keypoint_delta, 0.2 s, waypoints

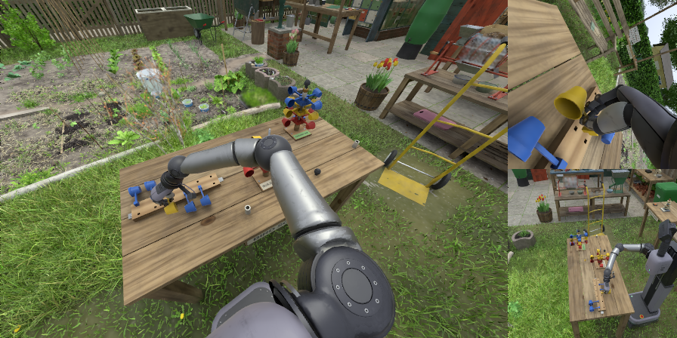R -324 567 318, -11 97 21, -88 0 -47, 1, tips 13 31 104, 21 45 106, 6 45 105, -8 35 48. Base. Head -33 50. Camera 645, 0 77 64, 100 0 0

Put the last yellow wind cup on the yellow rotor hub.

R500496501497499497505499501t502514495i498493497m499493497r500500500 B500500500 E501500
